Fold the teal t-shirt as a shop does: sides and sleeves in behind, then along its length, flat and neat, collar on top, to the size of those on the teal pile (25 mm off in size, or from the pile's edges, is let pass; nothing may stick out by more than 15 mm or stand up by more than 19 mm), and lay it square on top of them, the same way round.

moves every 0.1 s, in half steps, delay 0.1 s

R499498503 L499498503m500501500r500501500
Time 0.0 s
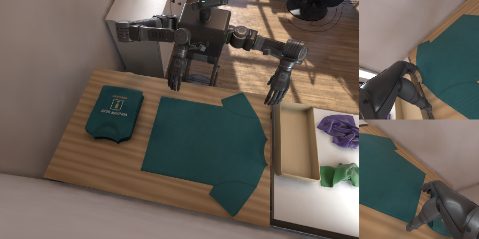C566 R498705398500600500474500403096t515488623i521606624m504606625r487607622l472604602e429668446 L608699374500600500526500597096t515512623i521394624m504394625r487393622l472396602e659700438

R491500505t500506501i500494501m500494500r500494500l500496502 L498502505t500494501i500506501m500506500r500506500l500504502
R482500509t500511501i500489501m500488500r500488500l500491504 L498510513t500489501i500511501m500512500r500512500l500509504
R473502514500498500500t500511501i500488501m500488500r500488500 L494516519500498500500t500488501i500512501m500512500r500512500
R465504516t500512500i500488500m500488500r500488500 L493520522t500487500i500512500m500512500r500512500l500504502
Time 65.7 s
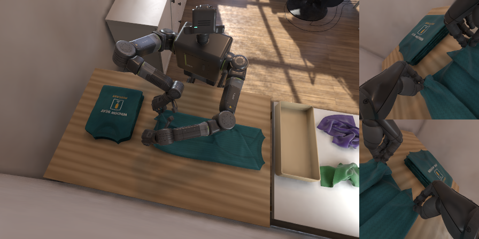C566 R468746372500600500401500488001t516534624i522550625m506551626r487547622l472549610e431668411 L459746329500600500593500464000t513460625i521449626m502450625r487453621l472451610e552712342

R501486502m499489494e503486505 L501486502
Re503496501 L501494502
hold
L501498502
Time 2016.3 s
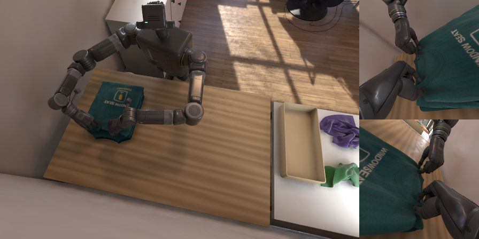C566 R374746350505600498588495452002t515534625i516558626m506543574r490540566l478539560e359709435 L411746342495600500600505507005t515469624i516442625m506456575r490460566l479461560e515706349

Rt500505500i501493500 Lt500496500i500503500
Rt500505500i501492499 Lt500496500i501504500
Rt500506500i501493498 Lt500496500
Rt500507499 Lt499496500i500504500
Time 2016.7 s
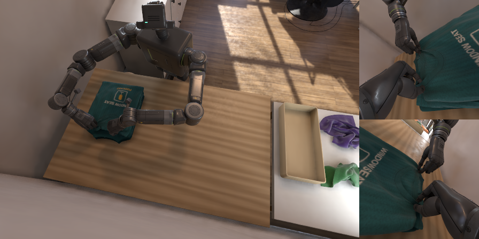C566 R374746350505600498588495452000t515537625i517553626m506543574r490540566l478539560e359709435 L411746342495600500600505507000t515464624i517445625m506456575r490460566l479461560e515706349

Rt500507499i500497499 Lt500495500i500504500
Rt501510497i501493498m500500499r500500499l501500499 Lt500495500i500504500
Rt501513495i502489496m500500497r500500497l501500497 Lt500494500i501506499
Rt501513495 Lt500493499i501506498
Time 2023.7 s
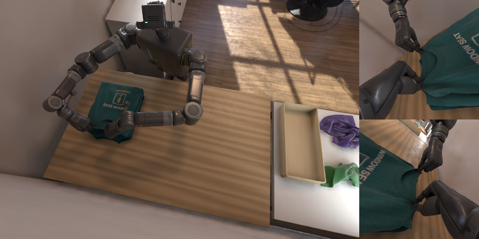C566 R372742344506600497588493452000t515538625i518552626m506545563r490543556l478542551e367705427 L410742335493600500600507507000t514460626i517449625m506455563r490457556l478458551e513706349

R498500488 L498500488499502503500
R498502488498502496500 L498502488
R498502488 L498502488499500503500
R497504490 L499504489499500503500
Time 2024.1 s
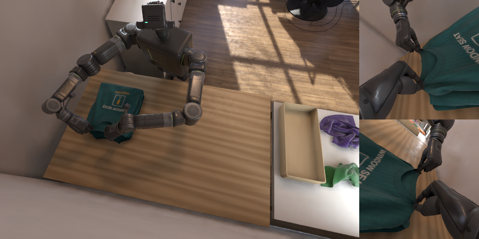C566 R372742341508600496587491452000t515538625i518552626m506545563r490543556l478542551e371705423 L409742333492600499599508506000t514460626i517449625m506455563r490457556l478458551e512707349

R501502493497500499500 L500504491501502502500
R501504497496502497500 L502504495501502502500
R501504502 L502504499
R502504504499500498500 L501504502
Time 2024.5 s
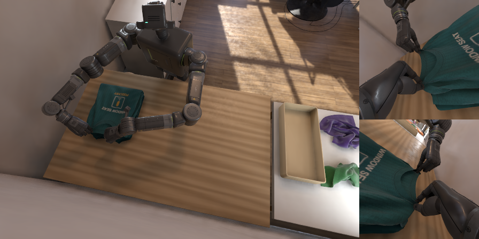C566 R371743338510599494587489451000t515538625i518552626m506545563r490543556l478542551e376704419 L409744330490600500599510505000t514460626i517449625m506455563r490457556l478458551e512709349

R502504504 L501506502
R503506505 L503508501e500500500
R503506505 L503506501
R501506506 L501502502
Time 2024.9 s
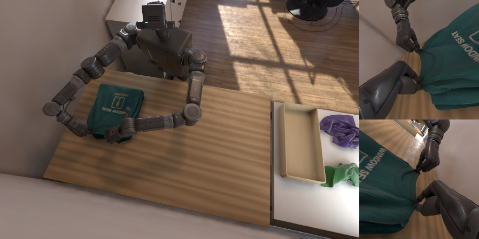C566 R371745338510599494587488452000t515538625i518552626m506545563r490543556l478542551e376705419 L409746330490600500599510505000t514460626i517449625m506455563r490457556l478458551e513709349

L501500502
hold
hold
hold
hold
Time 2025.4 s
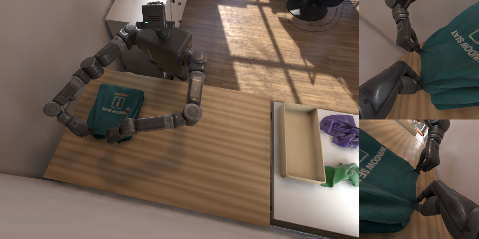C566 R371746338510599494587488452000t515538625i518552626m506545563r490543556l478542551e376705419 L409746330490599500599510505000t514460626i517449625m506455563r490457556l478458551e513709349

hold
hold
hold
L501498502
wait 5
R500498504t500510497i500491497m500500501r500500501l500500501 L503498501t501489496i501508497m500500501r500501501l500500501
R498498505t500501498i499501499m500499505r500498504l501498502 L504498500t501499498i500498499m500501505r500502503l501501503
Rt500492499i498511499m500499509r500497508l501498504 Lt501509498i498485501m500502510r500501505l501502507
R499498507t500490499i498517500m500501507r500498505l501498507e515494490 L504498500t501511499i498482501m500501509r500502508l500502505
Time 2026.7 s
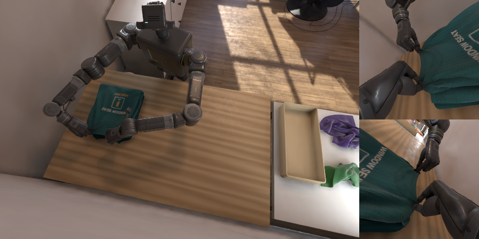C566 R370746338511599494587488452000t515537624i516554626m506544568r490541560l479540553e378704418 L409746330490599500599510505000t514462625i516446625m506456568r490458559l479459554e513709349

Rt500490500i498517500m500500506e531490481 L505498502t501512499i498485499m500502504l500501503
R501496506i499507499m500500502r500500502e538486478 L505496502t500506500i499495499m500500502r500501504l500500502
R502496508i500500499m500500501l500500502e524492485 L505498502r500500502
Rm500499501r500500502e507500496 L504498500i500501500l500500502
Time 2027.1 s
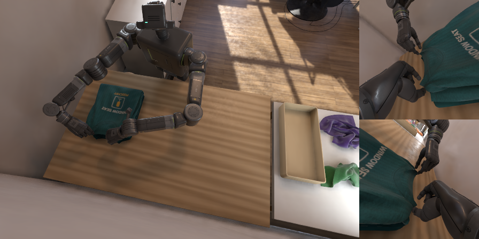C566 R370746338511599494587488451014t515527624i515568625m506544573r490540563l479539558e383702414 L410746330490600500599510505013t515473624i515433625m506457573r490460565l478460558e514709349

R501498506i500499500r500500502 L503496501m500499501
R501500506r500500502 L504498503
R499498507
R501496506e482506509 L503496501
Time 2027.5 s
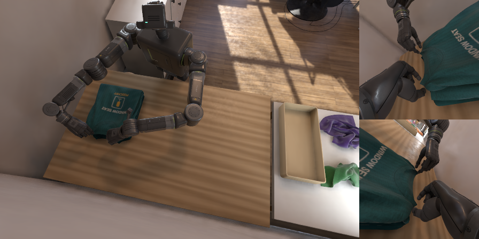C566 R369746339510599494587488452013t515527624i515566625m506543574r490540566l479539559e382702415 L411746329490599500599510505014t515473624i515433625m506456574r490460566l478460559e514709349

R501494506e482506514 L503494501
R501494506e484506513 L503492501
R503490505500502500500e484504513 L502490504500498500500
R502490508500504500500e479506516 L502490504500496500500
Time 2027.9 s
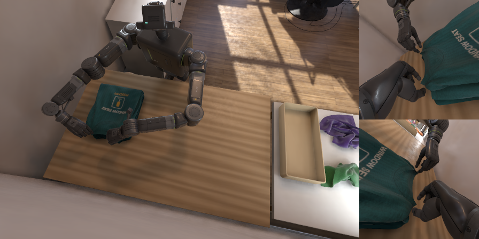C566 R369745339510599494587488451013t515527624i515566625m506543574r490540566l479539559e379703417 L411746329490600500599510505014t515473624i515433625m506456574r490460566l478460559e515709349

R504486507500506500500e475504518 L502484504500494500500
R502484508e482502517 L502482504500492500500
R502480508501504502500 L502480504499492498500
R503474505501506502500 L502476504499492498500
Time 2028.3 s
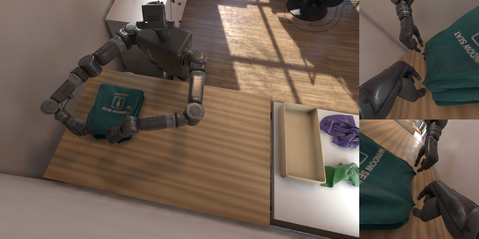C566 R369743339510599494585489449013t515527624i515566625m506543574r490540566l479539559e373704421 L411743330490600500599510510014t515473624i515433625m506456574r490460566l478460559e515707349

R503472505 L503472505499492498500
R504474507500504500500 L503472505500494500500
R504484507 L502482504500496500500
R503494505 L501492502
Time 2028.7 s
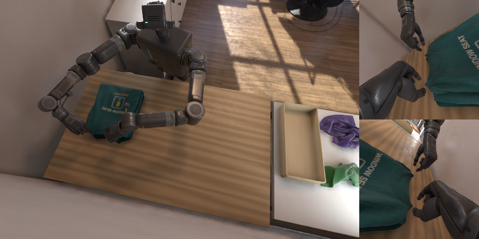C566 R369737340509599494583490445013t515527624i515566625m506543574r490540566l479539559e370702424 L412737330491600499598509515014t515473624i515433625m506456574r490460566l478460559e515704349

hold
hold
R500490504501506502500 L502490504502496499500
R499482507502512504500 L506482506501490497500
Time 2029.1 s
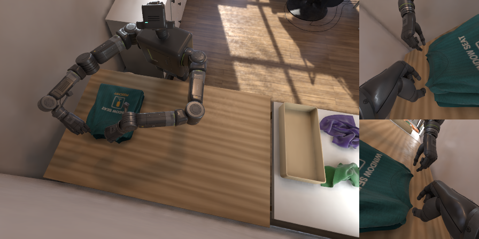C566 R369737340509599495583490445013t515527624i515566625m506543574r490540566l479539559e370702424 L411737330491600499598509516014t515473624i515433625m506456574r490460566l478460559e515704349

R498476513502514504500 L507478510500486496500
R499476514504516503500 L508476511502484495500
R499474516505518504500 L509474513502482495500
R500474518505520504500 L510474515502480495500
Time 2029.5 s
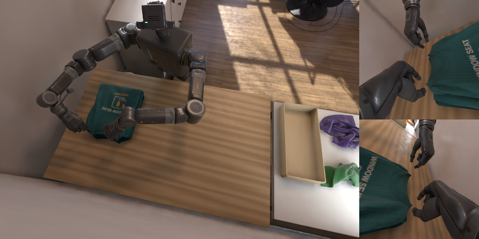C566 R368733342506600496576493436013t515527624i515566625m506543574r490540566l479539559e365701429 L413733332495600499596505527014t515473624i515433625m506456574r490460566l478460559e515700349

R500472521505522504500 L510472519502478495500e497468504
R499470523505522504500 L512470523503478494500e496466505
R500468530506524506500 L511468526503476494500
R501470531506526506500 L510470528503474494500
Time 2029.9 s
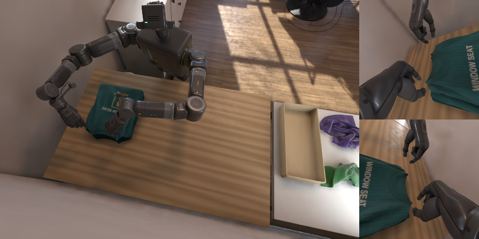C566 R367727346502600499565498424013t515527624i515566625m506543574r490540566l479539559e359699436 L415727336499600501591501542013t515473624i515433625m506456574r490460566l478460559e516693350

R501472531506526506500 L511472530503474494500
R500472534506524506500e483474536 L511472533502474492500
R502472538506524503500 L512472536503476494500
R501472540505526502500 L512472539503478496500
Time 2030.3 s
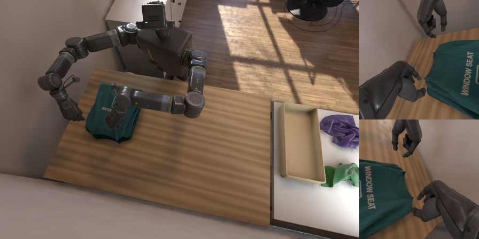C566 R367722353497600504549505413013t515527624i515566625m506543574r490540566l479539559e354694445 L417721342504600503581495559013t515473624i515433625m506456574r490460566l478460559e514687351

R502474542505524502500 L511476542503478496500
R504476546505524502500 L513476545504478495500
R504478550505524502500 L514478547504480495500
R505480552505522502500 L515480549503480496500
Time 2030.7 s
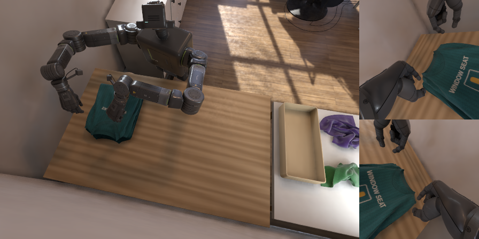C566 R367717363497600508532509406013t515527624i515566625m506543574r490540566l479539559e351690453 L420716352506600507569491571013t515473624i515433625m506456574r490460566l478460559e512681353

R506480549504520500500 L513482550503482496500e490472512
R506482549504518500500 L514482547504482498500e487470514
R506484546504516503500 L513484545504484498500
R506488542504516503500 L511488542504486498500
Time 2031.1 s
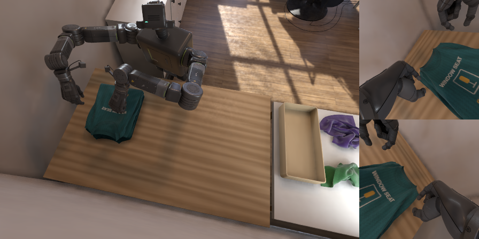C566 R368713375498599512516512402013t515527624i515566625m506543574r490540566l479539559e348688464 L423713363506599510558488581013t515473624i515433625m506456574r490460566l478460559e509674356

R506486537503514501500e495486530 L511488537503488496500
R506490533504510500500 L510490531503490496500
R504492520502506499500 L508494519502494499500
hold
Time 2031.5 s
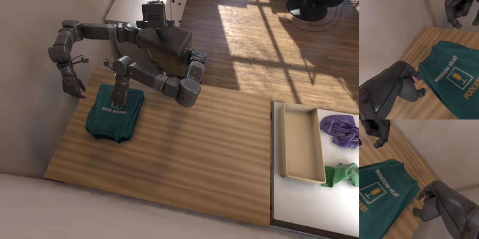C566 R369711381499599514509514401013t515527624i515566625m506543574r490540566l479539559e347686469 L424711370507599512552486585013t515473624i515433625m506456574r490460566l478460559e508671357

L504498498
hold
hold
hold
R504496503
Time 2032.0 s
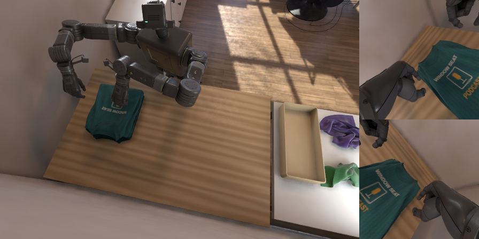C566 R368711382499599514508514401013t515527624i515566625m506543574r490540566l479539559e347686470 L424711370507599512551486585013t515473624i515433625m506456574r490460566l478460559e508671357

R505496502 L504498503
hold
hold
hold
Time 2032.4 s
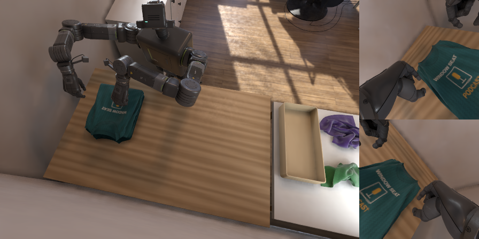C566 R369711382499599514508514401013t515527624i515566625m506543574r490540566l479539559e347686470 L424711370507599512551486585013t515473624i515433625m506456574r490460566l478460559e508671357

Rt504502501i500504501m500500501
Rt528515497i499522500m499501514r500499505l500500501
Rt546534485i503548493m497530546r498509534l500499513
Rt546550468i508565477m496582544r494551554l492521540
Rt520557457i507551474m498601514r493595531l483564537
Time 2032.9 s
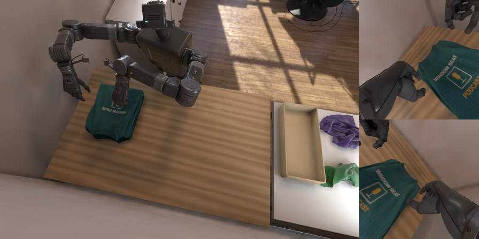C566 R369711382499599514508514401015t553548618i516601623m505555609r490541588l479538568e347686470 L424711370507599512551486585013t515473624i515433625m506456574r490460566l478460559e508671357

Rt497547462i508525484m501576485r495589501l481577514
Rt486528478i505509492m502532482l487561486
Rt489512492i504505494m501510491r500514490
Rt494503500i502503496m500506494r499509491l500509492
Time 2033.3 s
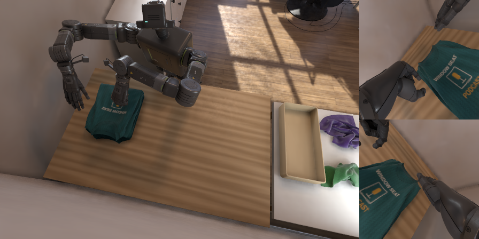C566 R369711382499599514508514401027t559602574i525640601m504648608r483637605l460617591e347686469 L424711370507599512551486585013t515473624i515433625m506456574r490460566l478460559e508671357

Ri501503497m500505495l501503497 Lt504498500i500497501m500500501
Rt501499500l501502498 Lt527487498i499479501m499498517r500501505l500500501
Rt501500500 Lt546468486i502450492m497473545r498491535l500500517
Rt499500500i500501499 Lt546450469i508436477m496421544r494449554l492478541
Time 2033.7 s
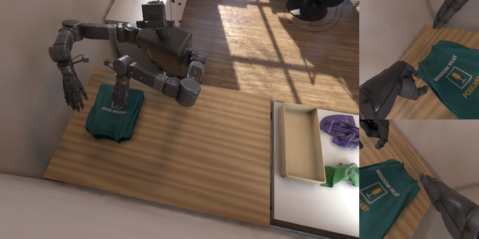C566 R369711382499599514508514401030t557603574i527644597m504653602r482645598l460622585e347686470 L424711370507599512551486585015t542461622i514410626m505453596r490461577l478462563e508671357

Ri500501498 Lt522442457i509451475m497401514r493405531l483435536
Lt495452462i509476483m501419482r495411500l479421509
Lt486471477i505491492l488444489
Ri500501498 Lt493490492i503494494
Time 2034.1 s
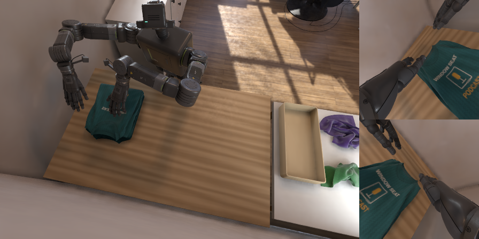C566 R369711382499599514508514401029t555604574i527643598m504653602r482645598l460623585e347686470 L424711370507599512551486585029t561399576i525361602m504350606r483364606l459386593e508671357

Ri500501498 Lt495497499m501496496r499492492l501492492
R503500501i500502497 L503502501498500501500r499494494l501494494
R504508503496500500500i500502497 L501508502496500502500r499495495
R505516502493500499500 L501516502495500503500
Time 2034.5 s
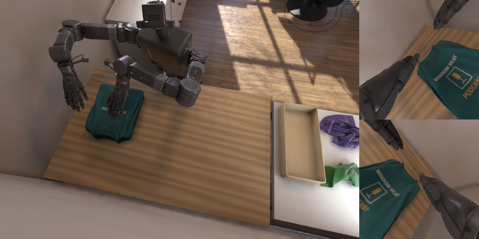C566 R369712382499599513508513401029t555604574i526641600m504653602r482645598l460623585e347686470 L424712370507599511551487585030t557397575i526357597m505346602r482357599l460378586e508671357

R505520502491502500500 L500520504493500504500r500499499
R506522503489502501500 L499524503491498505500
R508526502488500499500 L501526502489498506500
R508528502488500499500 L502528504489498508500
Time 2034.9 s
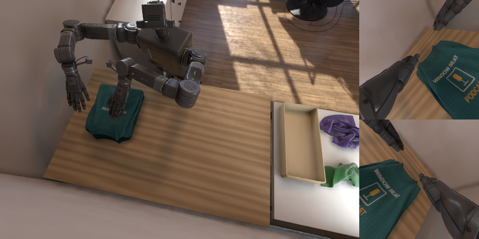C566 R370718382499600505508505400029t555604574i526641600m504653602r482645598l460623585e345691475 L423718370503600504551495586030t556396575i526357597m505346602r482355598l460377585e507673357

R508530502488502499500 L500530504489498508500
R508532502486502499500 L499532503488498507500
R508534502486500499500 L497534504488498507500
R506536503486500499500 L498536505488498507500e490508498
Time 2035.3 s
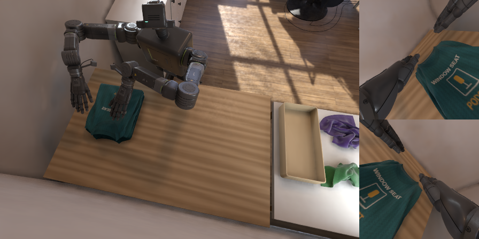C566 R371724382500600496506496400029t555604574i526641600m504653602r482645598l460623585e344694479 L423724370499600496550504587030t556396575i526357597m505346602r482355598l460377585e506675356

R506538503486502499500e497520529 L500538504488498507500e489508501
R508536502484502499500 L499536503486498507500
R509534504484500499500 L497534504487498509500
R509538504487500500500 L500540504489498508500
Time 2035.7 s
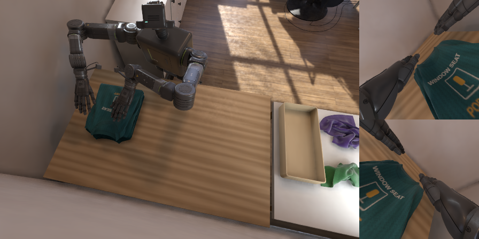C566 R372732382501599485506485401029t555604574i526641600m504653602r482645598l460623585e343699485 L422732370493599487548515586030t556396575i526357597m505346602r482355598l460377585e504677356

R508536502487502500500 L499538503488498507500
R508536502486500499500 L499536503488498507500
R508534502486500499500 L498534505488500507500
R508532502487500500500 L500532504488500507500
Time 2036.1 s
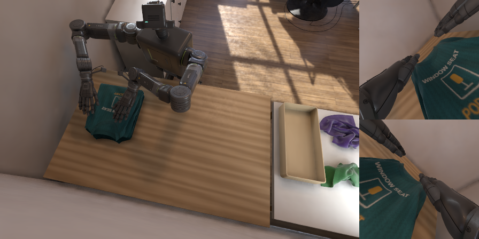C566 R373741382501596474505474404029t555604574i526641600m504653602r482645598l460623585e343705491 L420741371488596477546526585030t556396575i526357597m505346602r482355598l460377585e498683355

R509530504487500500500 L499530503488498507500e477512503
R506526503488502499500 L499526503489498506500
R505524502490502498500 L499524503491498505500
R505522502491500500500 L501522502493498504500
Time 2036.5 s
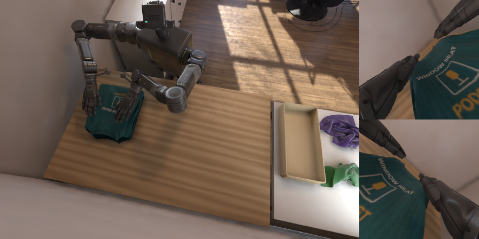C566 R374747382501594466504466406029t555604574i526641600m504653602r482645598l460623585e344707494 L420747371484594469544534583030t556396575i526357597m505346602r482355598l460377585e495685356

R505520502491500500500 L501520502493500504500
R505512502 L501514502496500505500
hold
R503498501
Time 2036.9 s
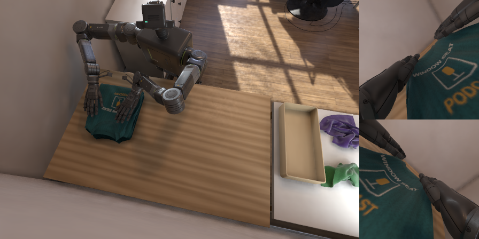C566 R375751382502592461504461408029t555604574i526641600m504653602r482645598l460623585e344710496 L419751371482592466542539582030t556396575i526357597m505346602r482355598l460377585e492689356

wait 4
R502498499 L504498498
hold
hold
hold
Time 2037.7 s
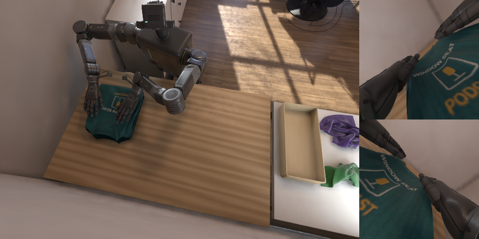C566 R375751382502592462504461408029t555604574i526641600m504653602r482645598l460623585e344710496 L419751371482592466542539582030t556396575i526357597m505346602r482355598l460377585e492689356

R503500501 L503502501
R503504501 L503506501
R503508501 L503508501
R503510501 L503510501
R501510502 L503512501
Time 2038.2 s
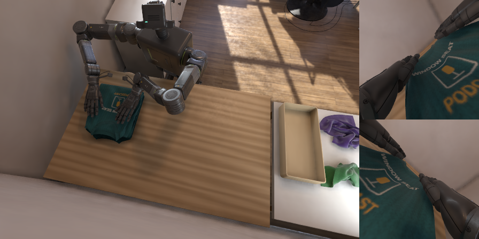C566 R375753382502592462504462408029t555604574i526641600m504653602r482645598l460623585e344711496 L419753371482592466542539582030t556396575i526357597m505346602r482355598l460377585e492690356

R500512500 L503512501e491502505
R500512500 L504512500e493504504
R501512502 L504512500
R499514503 L504514500
